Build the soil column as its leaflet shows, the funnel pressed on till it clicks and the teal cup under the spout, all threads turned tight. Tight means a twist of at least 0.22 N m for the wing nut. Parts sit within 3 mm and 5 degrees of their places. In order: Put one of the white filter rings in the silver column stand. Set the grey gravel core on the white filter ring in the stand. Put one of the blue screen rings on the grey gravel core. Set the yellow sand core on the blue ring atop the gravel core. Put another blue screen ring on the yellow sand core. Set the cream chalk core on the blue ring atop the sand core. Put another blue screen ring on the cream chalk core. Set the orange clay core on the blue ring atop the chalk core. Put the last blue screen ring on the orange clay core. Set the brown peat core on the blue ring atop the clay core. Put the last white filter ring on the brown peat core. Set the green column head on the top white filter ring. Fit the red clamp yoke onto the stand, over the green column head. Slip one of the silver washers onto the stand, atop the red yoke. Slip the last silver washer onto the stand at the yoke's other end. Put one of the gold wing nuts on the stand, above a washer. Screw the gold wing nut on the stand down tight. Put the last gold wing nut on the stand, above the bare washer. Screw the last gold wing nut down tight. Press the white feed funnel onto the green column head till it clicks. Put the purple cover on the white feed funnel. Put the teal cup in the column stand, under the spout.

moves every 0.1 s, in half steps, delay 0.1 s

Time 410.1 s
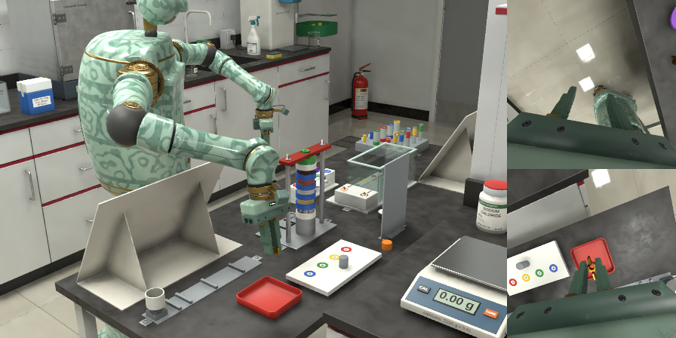C520 R507660554515598485424501435015e430585557 L508683794501600500513500401055e453594827

hold
hold
hold
B500500496
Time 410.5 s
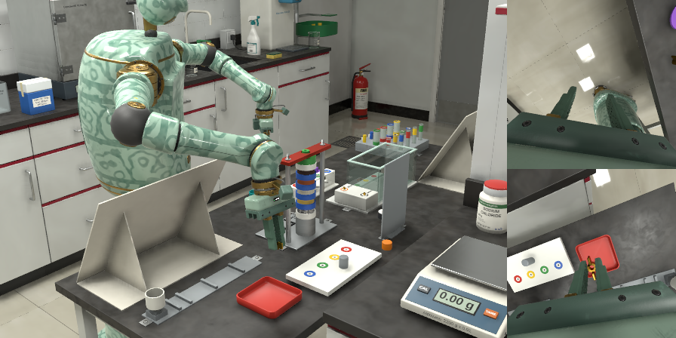C520 R508660555515598485424501435015e431585557 L508682794501600500513500401055e453594827

B500500484
B499501468
B498502453
B498503441
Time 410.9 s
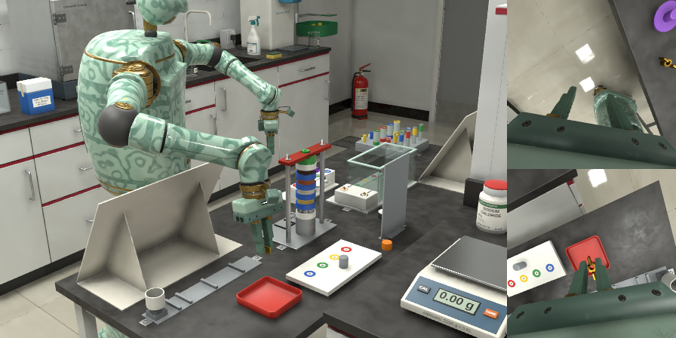C520 R495660548513598484419501442015e418585556 L516683785501600500504500400055e463594823

B499503434
B499503433
B498502437
B498502446
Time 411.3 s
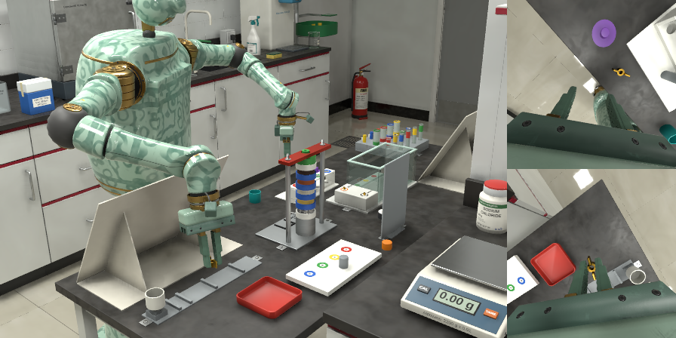C520 R469660536510598482410501456015e397585556 L529683766501600500487500401055e481594814

B499502460
B500501476
hold
hold
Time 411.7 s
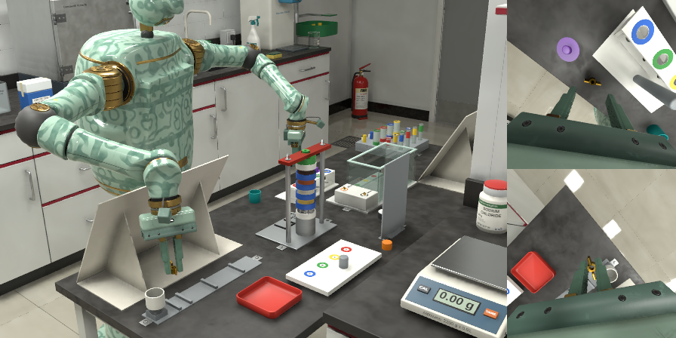C520 R452660531509598481406502466015e379585559 L535683754501600500477500403055e495594805

hold
hold
hold
R512490517
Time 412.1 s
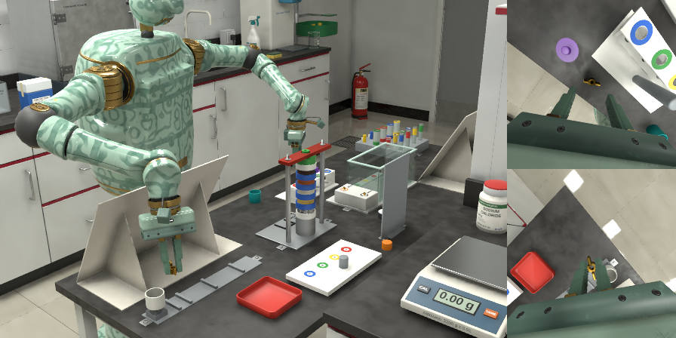C520 R452660531508598481406501466015e379585559 L535682754501600500477500403055e495594805

R526480539
R542470559
R550464572
R556460581500498500500
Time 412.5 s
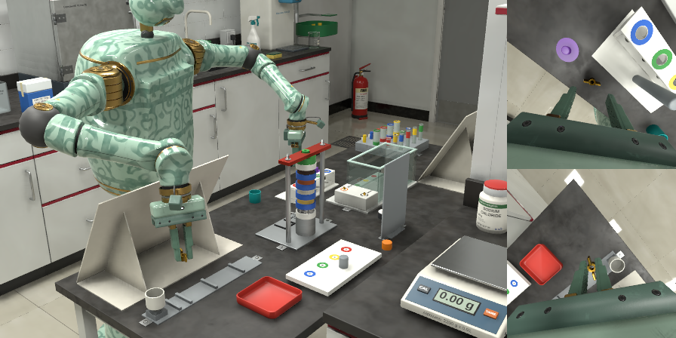C520 R460654542509598481406502466015e384585558 L535682754501600500477500403055e495594805

R558458581500496500500
R558458581500494500500
R558460581500490500500
R557460583502488500500e566482499
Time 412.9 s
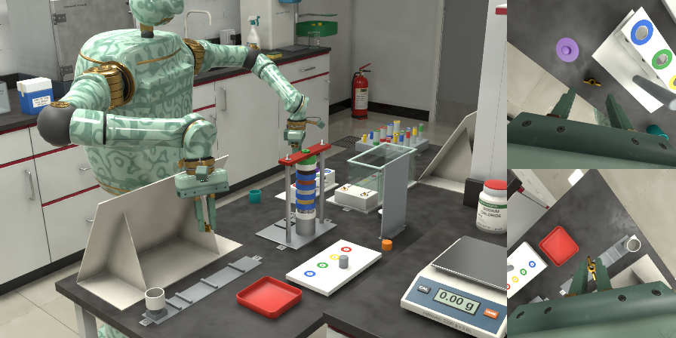C520 R472645560510598481408501461015e395584557 L535682754501600500477500403055e495594805

R559460583502486500500
R560460581500486500500
R560462581500486500500
R559462583500484500500
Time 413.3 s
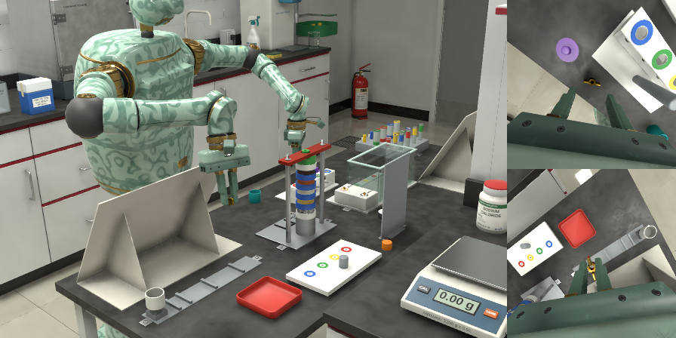C520 R484637577511598482412501452015e411579559 L535683754501600500477500403055e495594805

R559462583500484500500
R558462581500484500500
R560462581502484498500
R559466583500482498500
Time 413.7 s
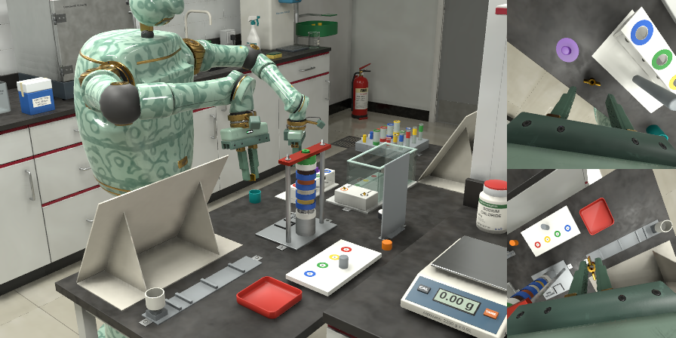C520 R497629595513598483418501442015e429574564 L535683754501600500477500403055e495594805

R559470585500482500500
R559476587500482500500
R559484589500482498500
R557494587500482498500
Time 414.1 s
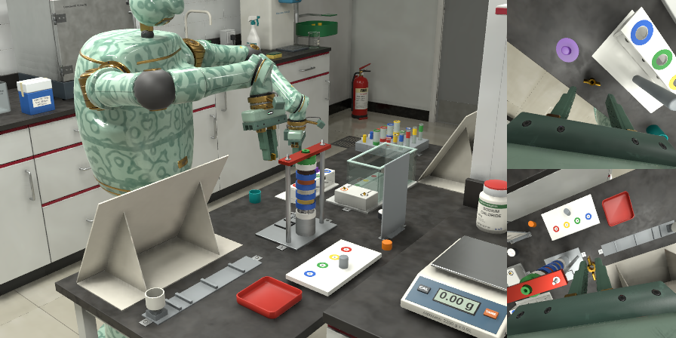C520 R509624614515598485427500432015e446570575 L535683754501600500477500403055e495594805

R554502580500484498500
R541506563500490498500
R525508543500494498500
R512506521
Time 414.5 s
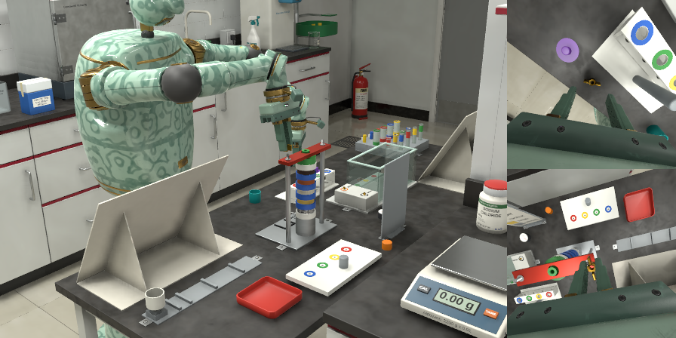C520 R518625628516598486433500426015e456570586 L535683754501600500477500403055e495594805

hold
hold
hold
hold
hold
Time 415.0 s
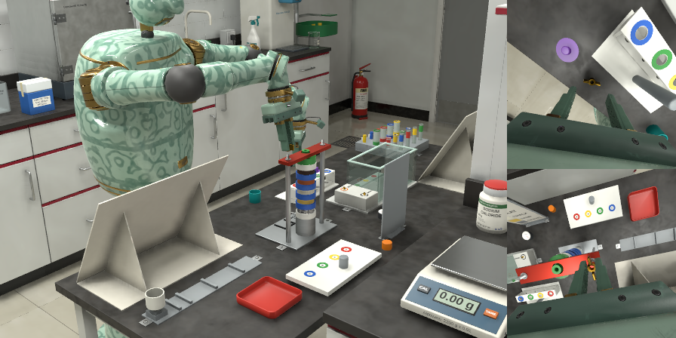C520 R519626629517598486433501426015e457571586 L535683754501600500477500403055e495594805

hold
R498498498
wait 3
R498508500
R500516500
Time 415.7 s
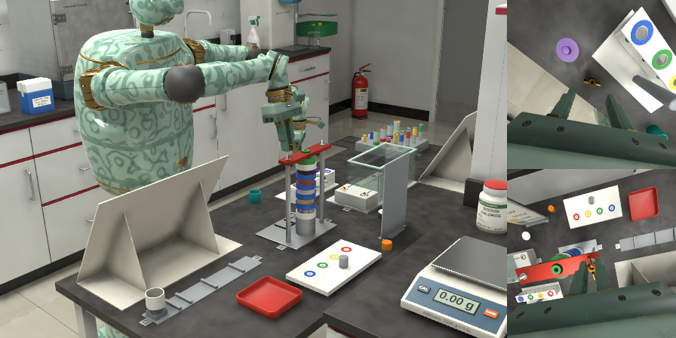C520 R519626629517598486433501426015e457571586 L535683754501600500477500403055e495594805

R500518500
R500514500
R498514502
R498514500
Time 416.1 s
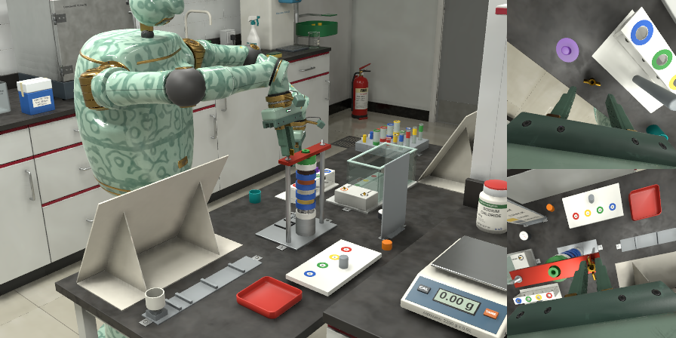C520 R519629629516598486433501426015e457573586 L535683754501600500477500403055e495594805

R498508500500510498500
R498504498500524500500
R498504498502532500500
R498504498502536500500
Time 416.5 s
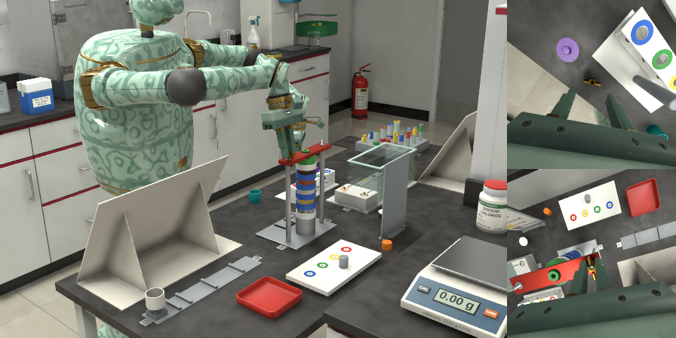C520 R519630629515598485423502436015e458572587 L535683754501600500477500403055e495594805

R496504498500536500500
R496504498500534500500
R498504498500528500500
R498504498500522500500
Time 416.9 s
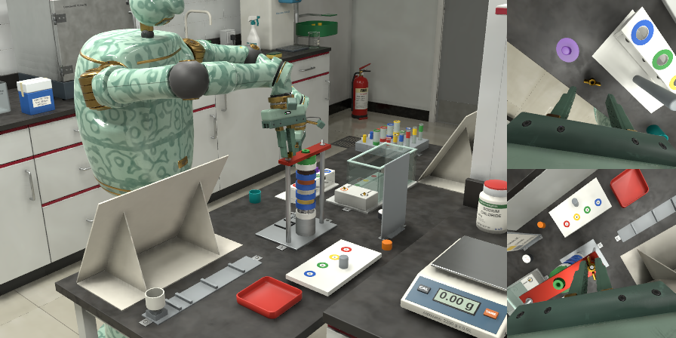C520 R519631629511598482410502456015e459569590 L535683754501600500477500403055e495594805

hold
hold
hold
R498504498500502500512
hold
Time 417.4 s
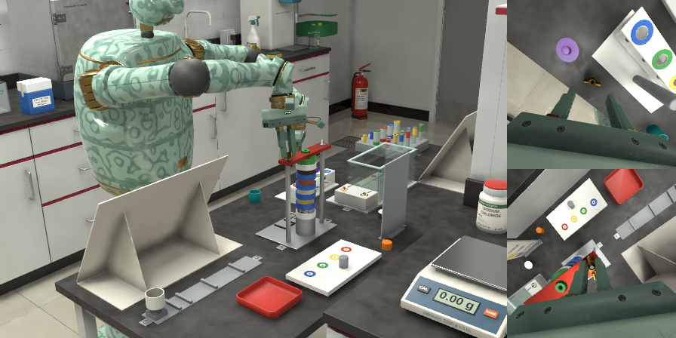C520 R519631629510598481408502460015e459568590 L535683754501600500477500403055e495594805

hold
hold
R498488502
R498470500
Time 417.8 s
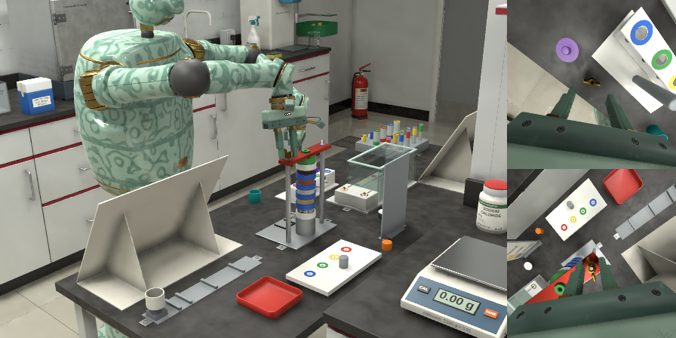C520 R518631628509598481408501461027e459568590 L535682754501600500477500403055e495594805

R496464500504500500496
R490474499510500503500
R480486496517498508488
R471492493527498511500
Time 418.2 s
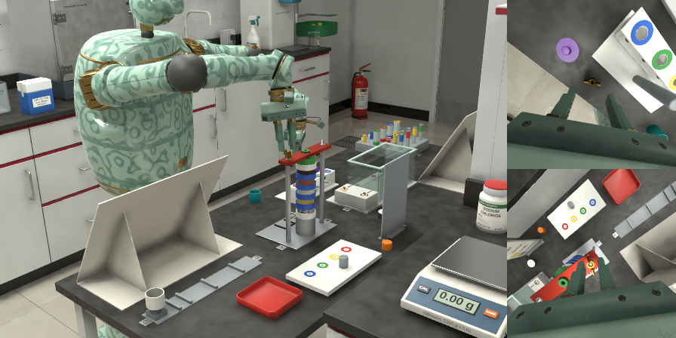C520 R517625628508599486408502461012e457566588 L535682754501600500477500403055e495594805

R473498493525500511487
R482510496515500508500
R492522499
R498532500
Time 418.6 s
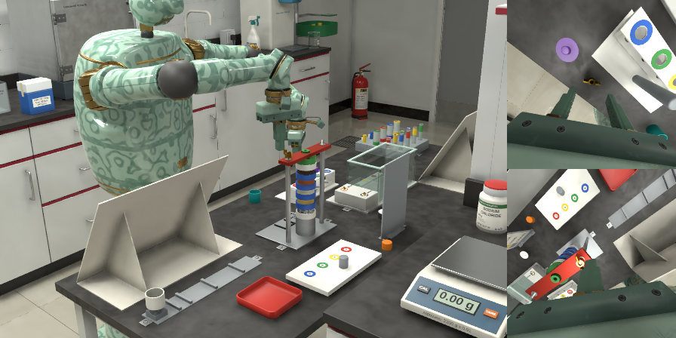C520 R512626627502600500408502460000e453569583 L535682754501600500477500403055e495594805

R498528500
R498514500
hold
hold
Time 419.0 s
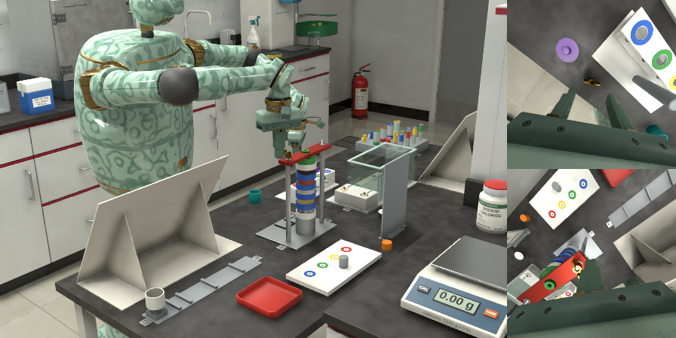C520 R512631627501600500408502460000e454571583 L535682754501600500477500403055e495594805

R498500516
R500500532e513504513
R517498542
R538498538
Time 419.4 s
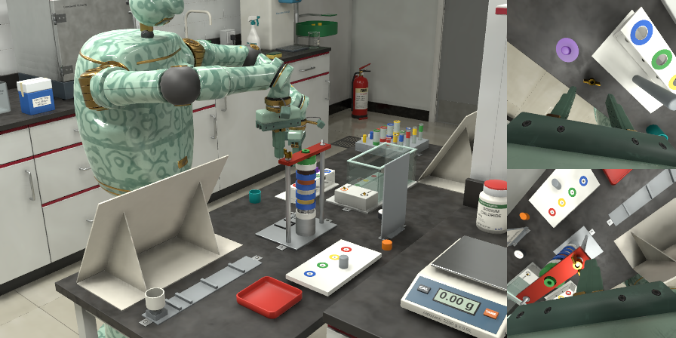C520 R513631631501600500408502460000e457572586 L535682754501600500477500403055e495594805

R551498514
R552498486
R533500459
R506500444
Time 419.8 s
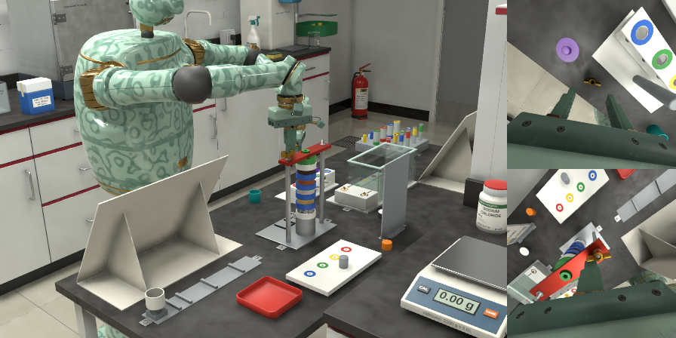C520 R522630633501600501408501461000e461573591 L535683754501600500477500403055e495594805

R476500447
R451500466
R443498502500500500500
R452498531
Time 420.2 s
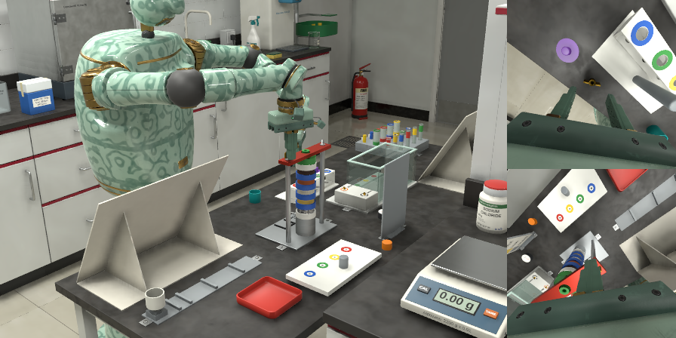C520 R517631624502600501408502461000e455573583 L535683754501600500477500403055e495594805

R480498550
R508498555
R536498540
R553500514
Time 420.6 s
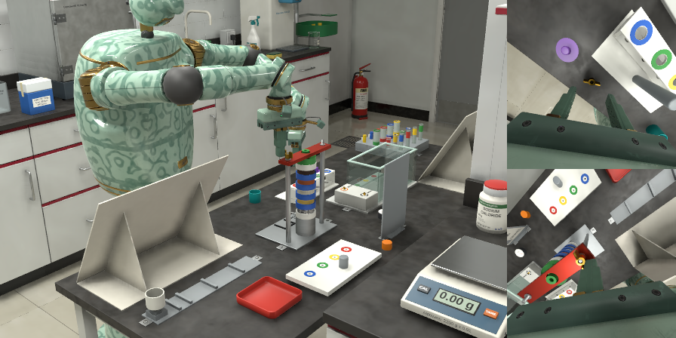C520 R515631633501600500408501461000e459571588 L535682754501600500477500403055e495594805

R550500485
R533500457
R502498444
R474500447
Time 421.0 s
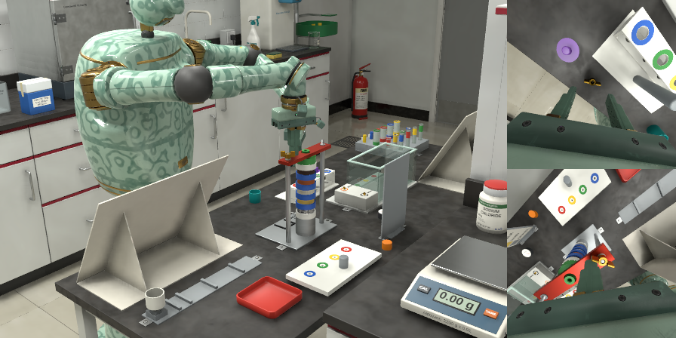C520 R523631629501600501408501461000e460573590 L535683754501600500477500403055e495594805

R451500472
R441498502
R456498533
R480498552e509498511
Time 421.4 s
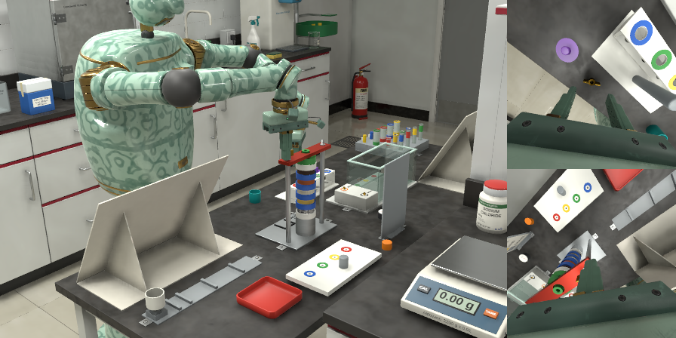C520 R514631626502600501408502461000e454572583 L535682754501600500477500403055e495594805

R512498554
R538498540
R551500512
R550500481
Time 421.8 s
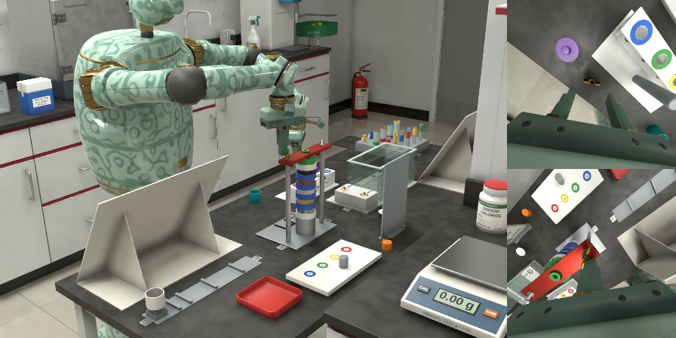C520 R516631634501600501408501461000e459572589 L535682754501600500477500403055e495594805

R527500455
R500500442
R471500451
R449500470
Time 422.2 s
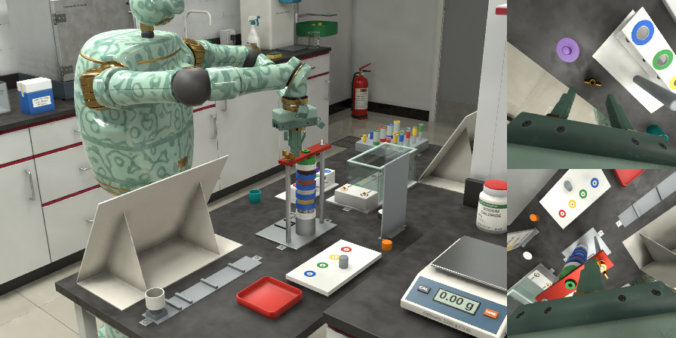C520 R522631627501600501408502461000e458574587 L535683754501600500477500403055e495594805

R445498506
R456498535
R484498553
R512498556
